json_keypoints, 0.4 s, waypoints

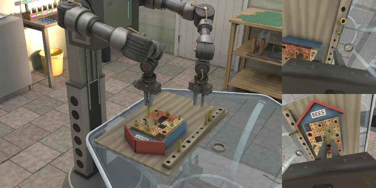R 368 -73 929, 0 0 -100, -100 2 0, 15. L 537 135 889, 0 0 -100, 100 -2 0, 31. Base. Camera 1184 -1312 1772, -50 72 -47, 82 57 1
{"right": {"points": [367.3, -72.8, 1049.1, 385.0, -72.9, 929.2, 350.3, -72.2, 929.1]}, "left": {"points": [537.7, 135.6, 1008.7, 562.5, 134.7, 888.6, 511.8, 135.7, 888.8]}, "base": [0.0, 0.0, 0.000]}

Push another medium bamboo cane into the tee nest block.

{"right": {"points": [327.7, -47.4, 1020.8, 337.5, -47.5, 900.8, 317.5, -47.1, 900.8]}, "left": {"points": [570.5, 175.0, 977.9, 595.8, 174.3, 857.9, 545.1, 175.3, 857.9]}, "base": [0.1, 0.0, 0.000]}
